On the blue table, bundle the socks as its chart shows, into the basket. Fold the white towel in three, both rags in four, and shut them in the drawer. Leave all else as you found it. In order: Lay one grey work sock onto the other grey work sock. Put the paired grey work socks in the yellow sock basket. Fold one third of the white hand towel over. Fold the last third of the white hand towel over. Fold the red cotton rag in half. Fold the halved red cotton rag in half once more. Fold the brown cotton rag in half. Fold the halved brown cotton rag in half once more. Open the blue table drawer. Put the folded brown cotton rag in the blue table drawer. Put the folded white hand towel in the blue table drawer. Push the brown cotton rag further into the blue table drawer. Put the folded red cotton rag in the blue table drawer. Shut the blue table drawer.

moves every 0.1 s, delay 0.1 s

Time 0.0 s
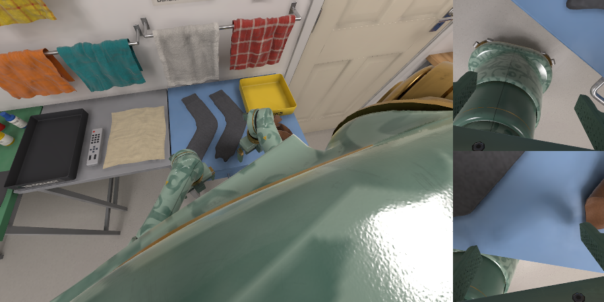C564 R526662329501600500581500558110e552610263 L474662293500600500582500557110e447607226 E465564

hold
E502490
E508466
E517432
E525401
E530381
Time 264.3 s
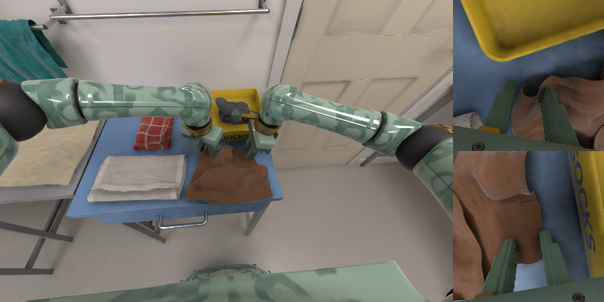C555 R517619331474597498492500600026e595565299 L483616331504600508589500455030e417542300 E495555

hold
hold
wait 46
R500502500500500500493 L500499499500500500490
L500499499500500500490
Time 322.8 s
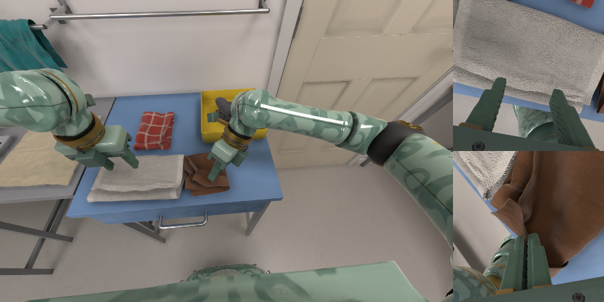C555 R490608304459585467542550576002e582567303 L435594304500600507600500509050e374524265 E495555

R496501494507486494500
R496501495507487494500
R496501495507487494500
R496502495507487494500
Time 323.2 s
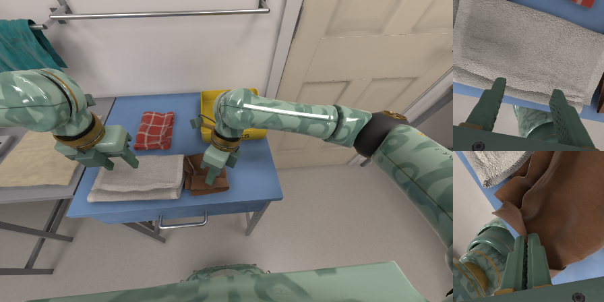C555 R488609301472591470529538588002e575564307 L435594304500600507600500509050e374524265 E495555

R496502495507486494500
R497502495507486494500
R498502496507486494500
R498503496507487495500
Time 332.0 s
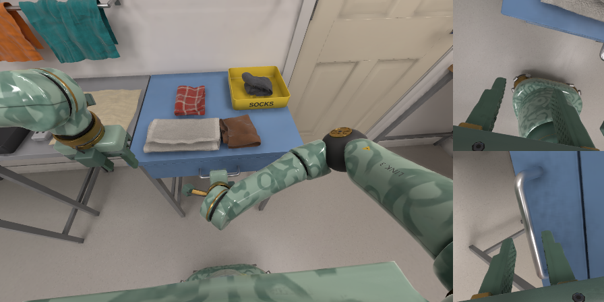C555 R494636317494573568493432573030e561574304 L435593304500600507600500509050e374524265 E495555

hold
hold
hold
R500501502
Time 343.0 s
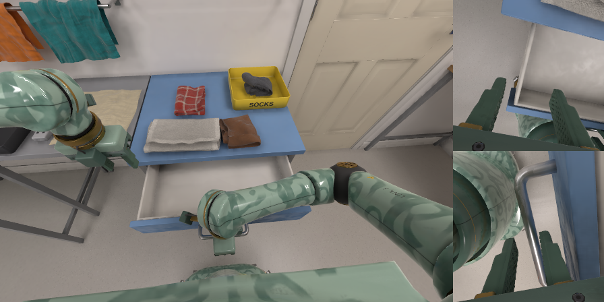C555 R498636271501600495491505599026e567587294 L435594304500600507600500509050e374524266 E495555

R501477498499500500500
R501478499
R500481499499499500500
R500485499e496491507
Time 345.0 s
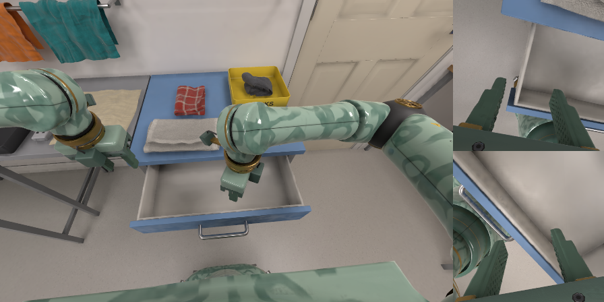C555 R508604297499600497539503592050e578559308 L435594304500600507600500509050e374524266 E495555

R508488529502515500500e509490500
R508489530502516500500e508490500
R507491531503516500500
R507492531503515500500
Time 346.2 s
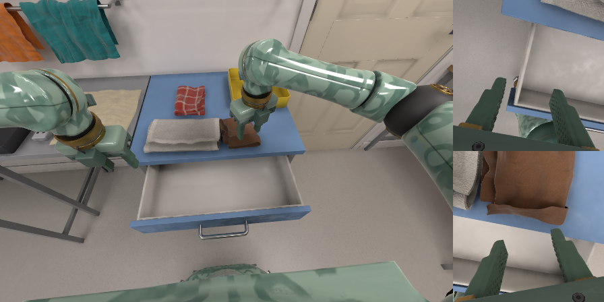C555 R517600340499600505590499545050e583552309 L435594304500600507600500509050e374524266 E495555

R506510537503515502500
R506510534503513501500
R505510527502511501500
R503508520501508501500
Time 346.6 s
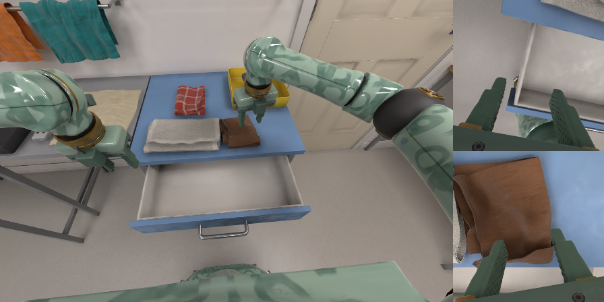C555 R520603353499600507596499528050e581553309 L435594304499600507600500509050e374524266 E495555

R501504510
R500501503501501500500
hold
hold
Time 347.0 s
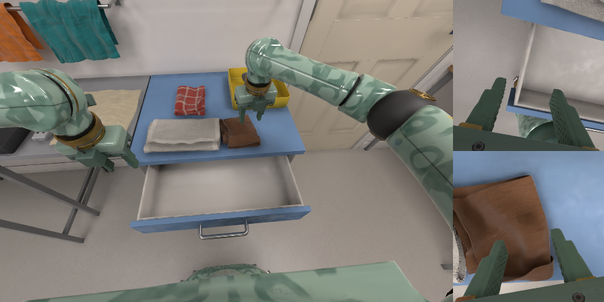C555 R520605357499600508597500523050e579554309 L435594304500600507600500509050e374524266 E495555

R501502500
R501505500
R502508500499500500500
R502510500
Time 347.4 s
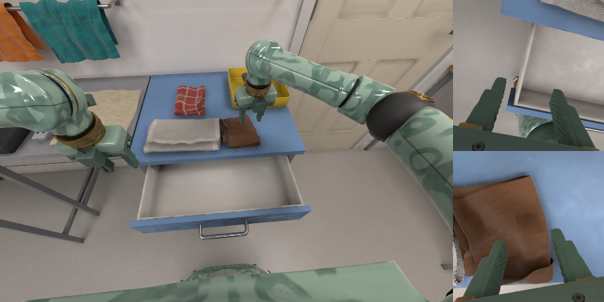C555 R520607357499600508597500523050e579555309 L435594304500600507600500509050e374524266 E495555

R502512500499500500500
R502513499499500500500
R501514499499500500500
R501514500
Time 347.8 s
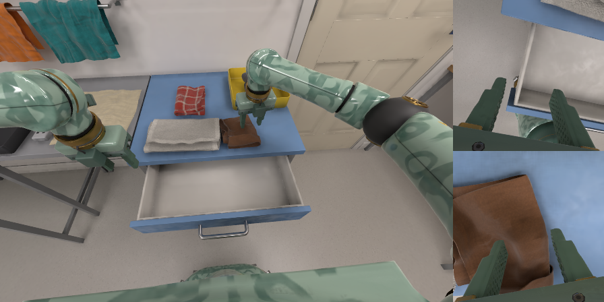C555 R521612357499600506597500523050e578557308 L435594304500600507600500509050e374524266 E495555

R500513500
R500511500
R500509500500500500500
R500507499
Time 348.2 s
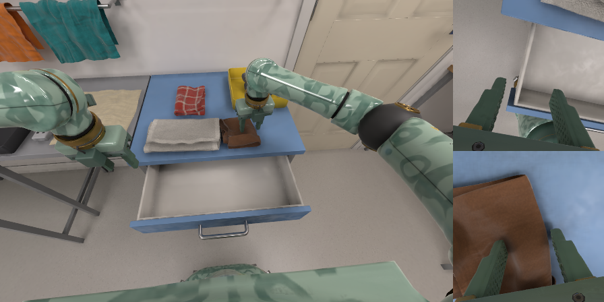C555 R521618357499600506597500523050e577560308 L435594304500600507600500509050e374524266 E495555

R500504499
hold
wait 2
R500500499500500500493
hold
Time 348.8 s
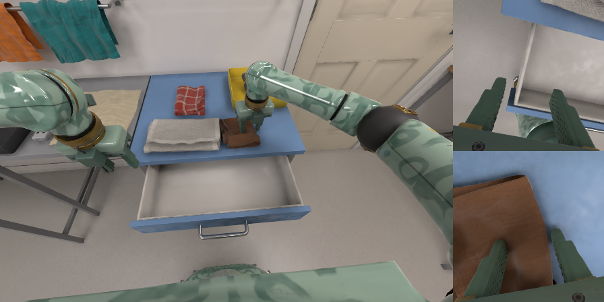C555 R521619357499600506597500523050e577561307 L435594304500600507600500509050e374524266 E495555

hold
hold
R500500500500500499490
R500500500500500499490
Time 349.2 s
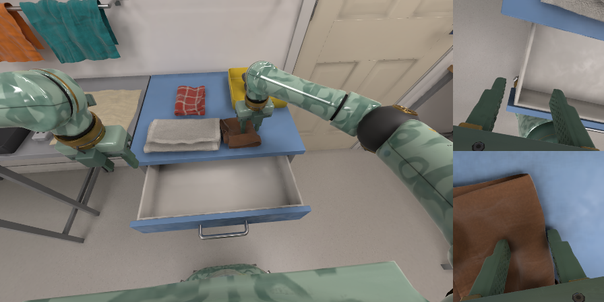C555 R521619357498600506597500523043e577561307 L435594304500600507600500509050e374524266 E495555

hold
hold
R500500500500500500494
R499500500
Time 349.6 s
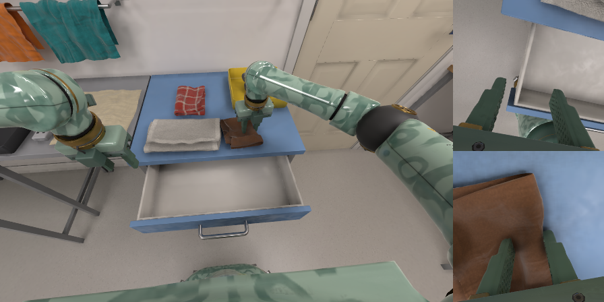C555 R521619357499600505597500523033e577561308 L435594304500600507600500509050e374524266 E495555

hold
hold
R500501499500500500492
hold
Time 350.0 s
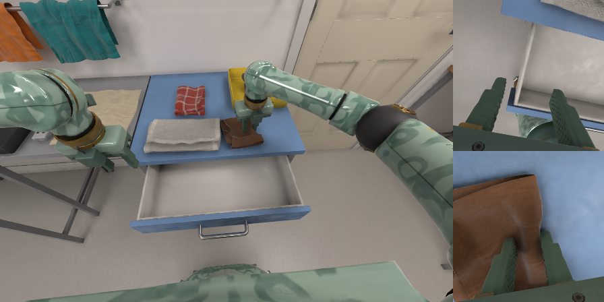C555 R521619357499600505597500523027e576561308 L435594304500600507600500509050e374524266 E495555

R499501499500500500493
hold
R499501500
R499501500500500500494
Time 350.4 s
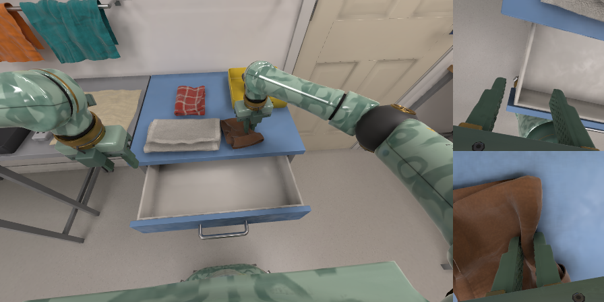C555 R521619357499600505597500523013e576561308 L435594304500600507600500509050e374524266 E495555

hold
hold
R499502499
hold
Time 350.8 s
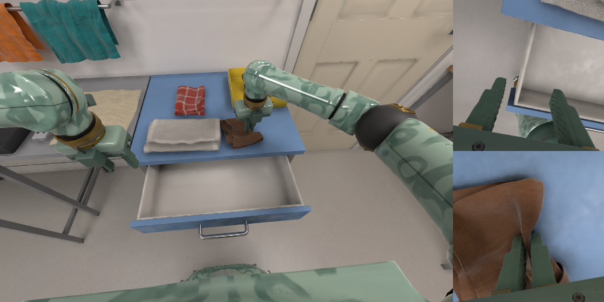C555 R521618357499600506597500523008e576561308 L435594304500600507600500509050e374524266 E495555

hold
R499503499
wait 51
R498497499
R497490499
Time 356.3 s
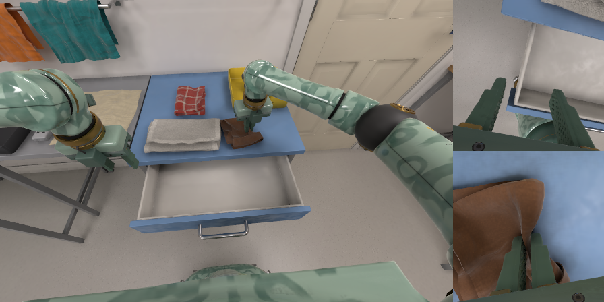C555 R520618357499600506597499523007e576561308 L435594304500600507600500509050e374524266 E495555

R496481499
R496474498500500500495
R495468497
R494465495
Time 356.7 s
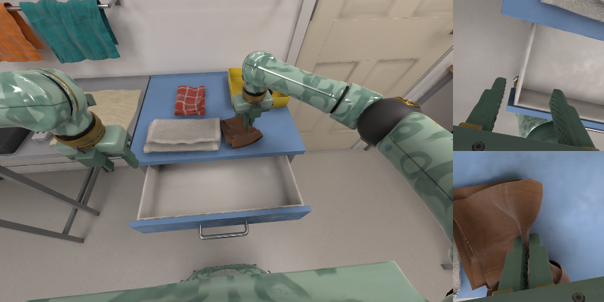C555 R519611357499600505597500523004e576557309 L435594304500600507600500509050e374524266 E495555

R494465491
R496469488e504485503
R499479484e507492500
R501490481500501500500e510496498
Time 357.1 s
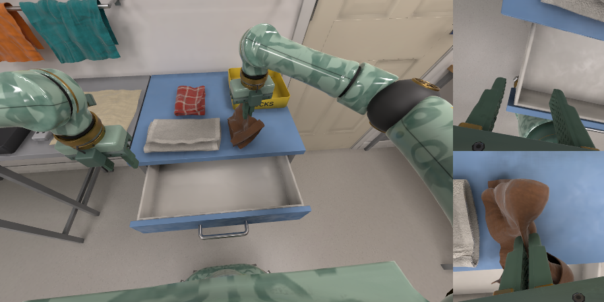C555 R517597354499600506597500523004e577549311 L435594304500600507600500509050e374524266 E495555

R502497475
R502500469499502500500
R503501465499502500500
R504500463499502500500
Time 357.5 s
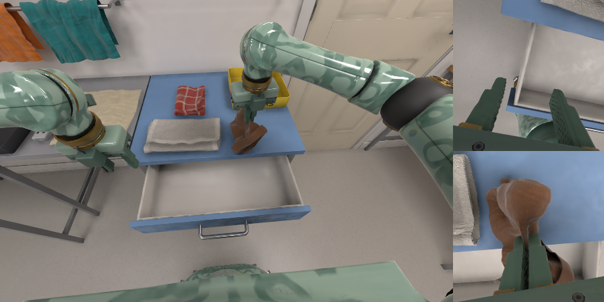C555 R517595342499600506598500520004e584548309 L435594304500600507600500509050e374524266 E495555

R504500462
R503500464499502500500
R503503469499502500500
R503507473500502500500
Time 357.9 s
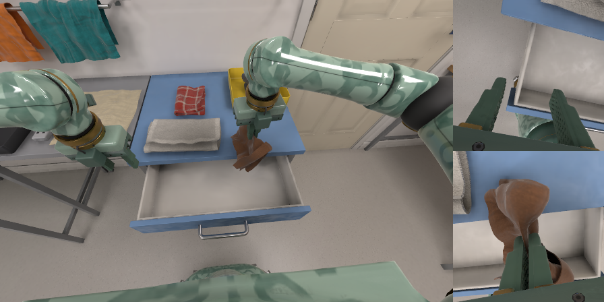C555 R518595329499600506598500519004e589546308 L435594304500600507600500509050e374524266 E495555

R502515476500502500500e505511496
R502521478500503500500e504517495
R502526481499503500500
R502527483
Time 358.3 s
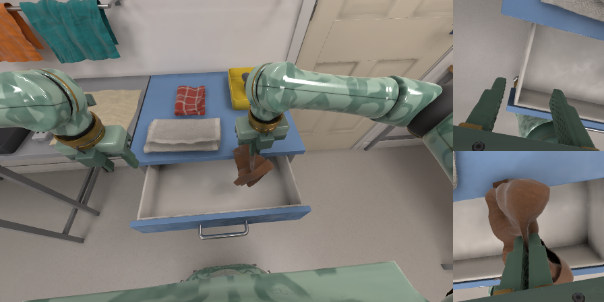C555 R519601318499600506599500515004e591550306 L435594304500600507600500509050e374524266 E495555

R501524487500501500500
R501518491
R500509495500501500500
hold
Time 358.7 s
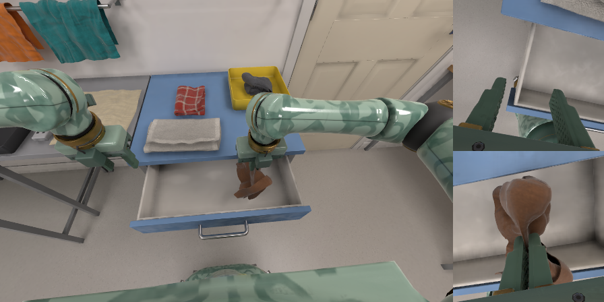C555 R520611313499600506599500513004e592557304 L435594304500600507600500509050e374524266 E495555

hold
hold
hold
hold
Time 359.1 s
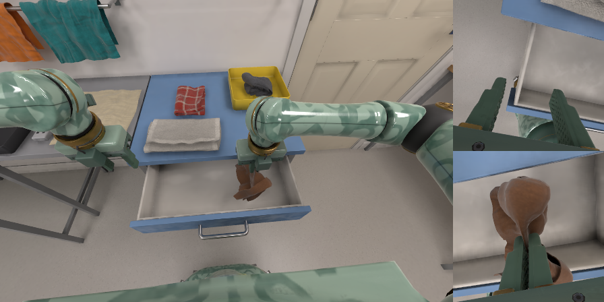C555 R520611313500600505599500513004e592557304 L435594304500600507600500509050e374524266 E495555

hold
hold
hold
hold
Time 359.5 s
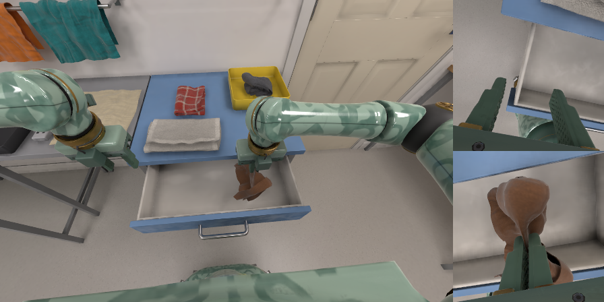C555 R520611313500600505599500513004e592557304 L435594304500600507600500509050e374524266 E495555

hold
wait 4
R496503499500500502500
R490506498500500504500
R485509498500500507500
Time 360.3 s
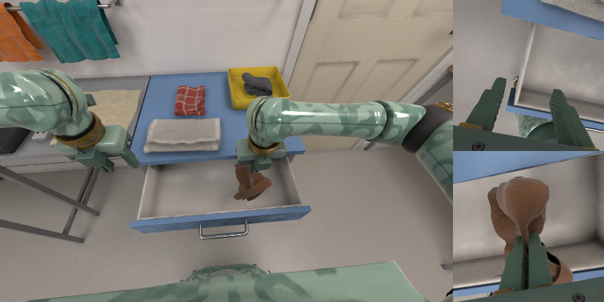C555 R519612312498600505599501513004e592559303 L435594304500600507600500509050e374524266 E495555

R482512498500500508500
R483515497499500510500
R485516498499500510500
R489517499499500510500
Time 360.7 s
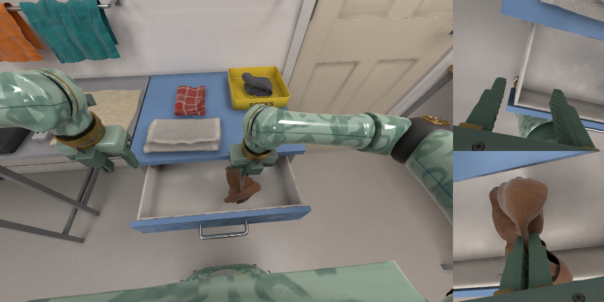C555 R512618311486599504598513513004e591566300 L435594304500600507600500509050e374524266 E495555

R492518499500500510500
R497520499500500507500
R502522500
R505522500
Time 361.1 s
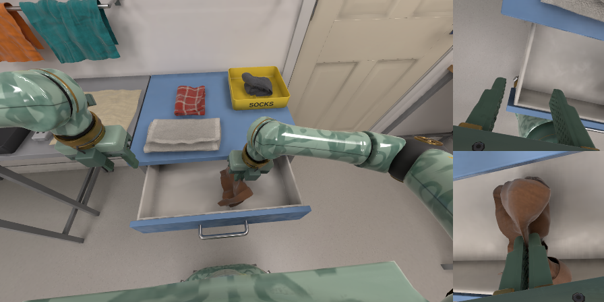C555 R509625311476597503596524513004e593572296 L435594304500600507600500509050e374524266 E495555

R507520500
R510518501
R512516501
R516514501
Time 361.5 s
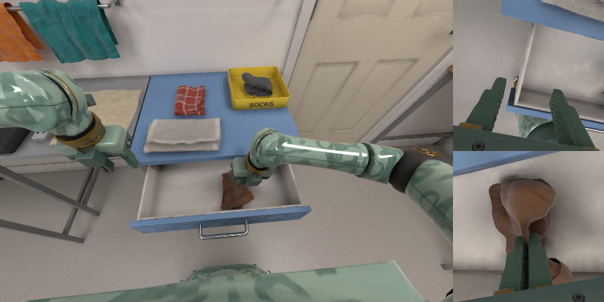C555 R513635312475597503596524513004e596577291 L435594304500600507600500509050e374524266 E495555

R519514501
R520513502500500499500
R520514502500501498500
R520514502501501496500
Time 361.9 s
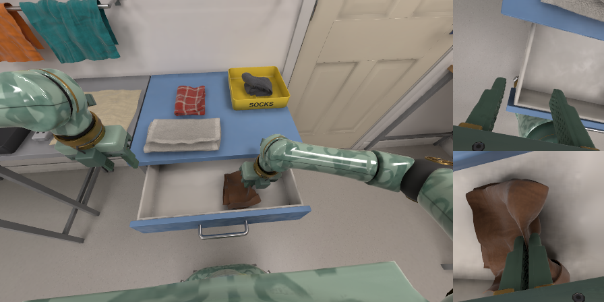C555 R519640312476597503596524513004e600577288 L435594304500600507600500509050e374524266 E495555

R521514501501500494500
R518513501501500492500
R515512501501500491500
R511509501501500490500
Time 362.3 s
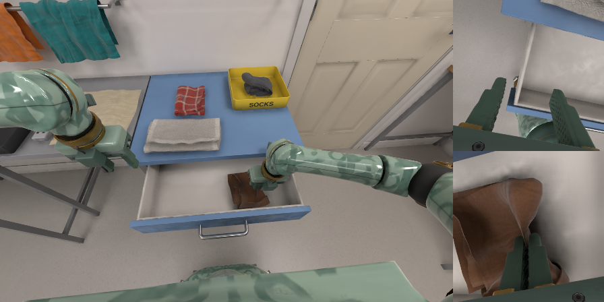C555 R528646313484599504598516513004e603577286 L435594304500600507600500509050e374524266 E495555

R509507501500500490500
R507508500500500491500
R505508500500500493500
R503507499
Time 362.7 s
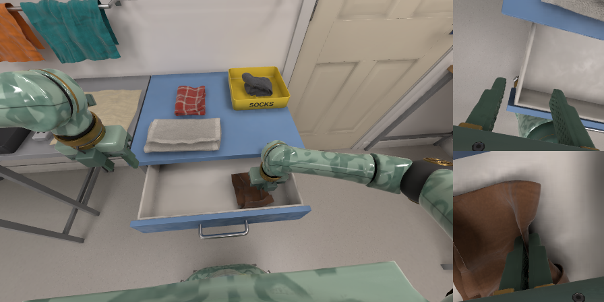C555 R531648314496600505599503513004e600578288 L435594304500600507600500509050e374524266 E495555

hold
hold
hold
R502503498
R502502498
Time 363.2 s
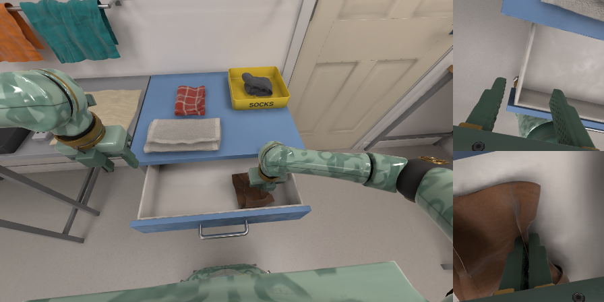C555 R531648314499600506599500513004e599578289 L435594304500600507600500509050e374524266 E495555

hold
R501502499
hold
R501502499
R501502499500500500513
hold
R501501499500501500517
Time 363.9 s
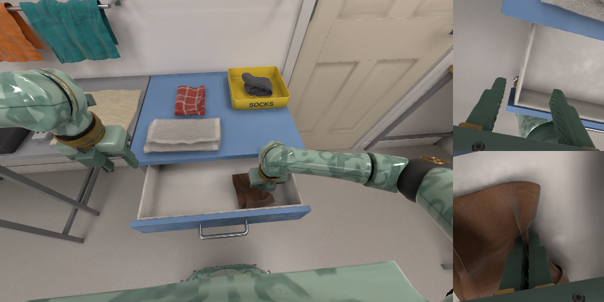C555 R532648314499600506599500513012e599578288 L435594304500600507600500509050e374524266 E495555

R502500500
R501500500500500500511
R501500500
R501500499500500500513
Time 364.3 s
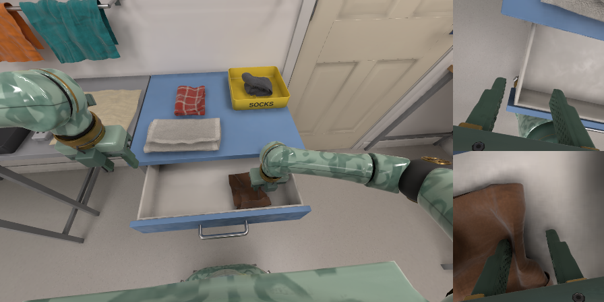C555 R532648314499600505599500512040e600577288 L435594304500600507600500509050e374524266 E495555

hold
R501500500
R501500500
hold
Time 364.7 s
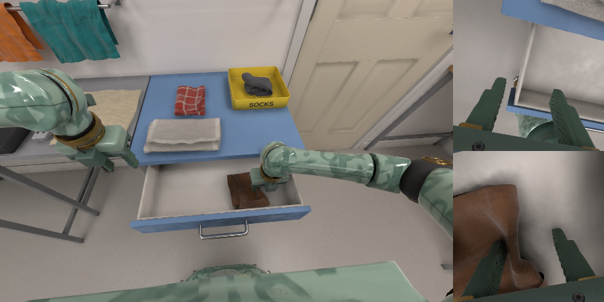C555 R533648313499600505599500512053e600577288 L435594304500600507600500509050e374524266 E495555

hold
R500496500
R500491500
R499485499
R499481499
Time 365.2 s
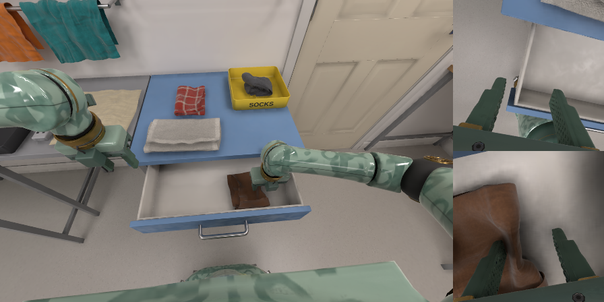C555 R533647314499600506599500512053e600577288 L435594304500600507600500509050e374524266 E495555

R499479500
R499479499
R498478499
R498479499
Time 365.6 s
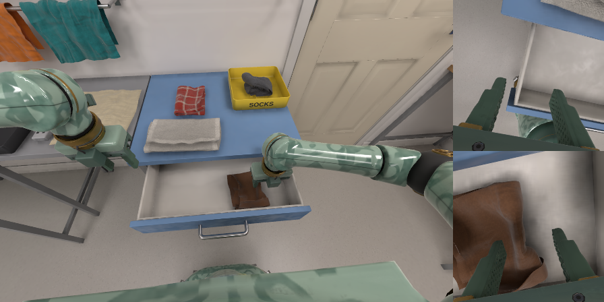C555 R532638313499600506599500512053e601573290 L435594304500600507600500509050e374524266 E495555

R499483499
R499489499
R500494500
hold
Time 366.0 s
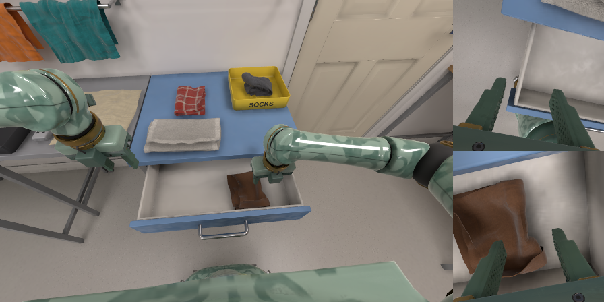C555 R532631313499600506599500512053e602569292 L435594304500600507600500509050e374524266 E495555

hold
hold
R499494500500497500507 L500500501500503500510
R499488499500495500500 L501500502500506500500
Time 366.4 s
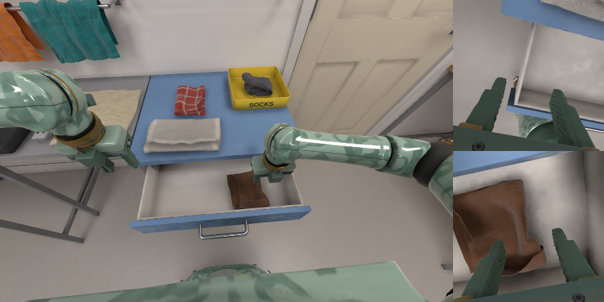C555 R532630313499600505599500514054e602569293 L435594305500600507600500508060e374524266 E495555

R498481500500492500500 L501499503499510500500
R496477500500490499500 L501499504499513500500
R494474501499488499500 L501499506499514501500
R493474501499487500500e494490509 L501500507499515501500
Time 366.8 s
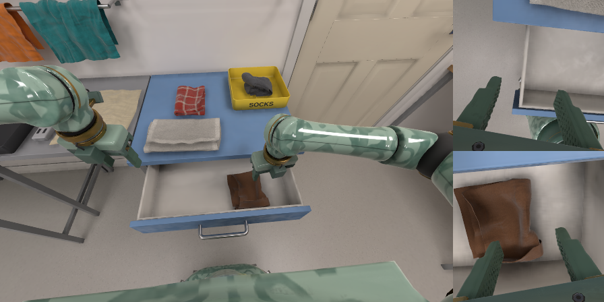C555 R530623313499600505597499525060e602565295 L435594306501600506600500493060e374525266 E495555

R492476502499487500500 L502500508499516500500
R490478502499487500510 L502500508499516500510
R489480504500487499500 L502499508499516501500
R488483505500486499500 L501500509499516501500
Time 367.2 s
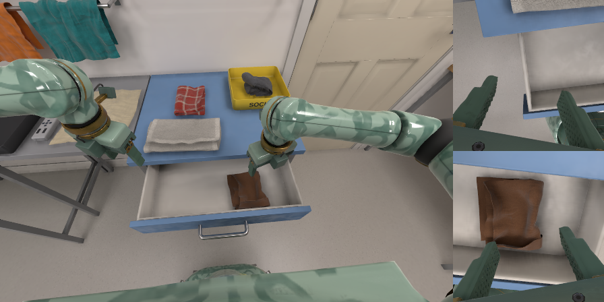C555 R526611315498600504589500545070e598559300 L436594310501600503595500468070e376526269 E495555

R485484506499485499500 L502500511499516500500
R482484508499485499500 L502501511500516500500
R480485510500485499500 L502502512500516501500
R478486511500484500500 L502503513500516501500
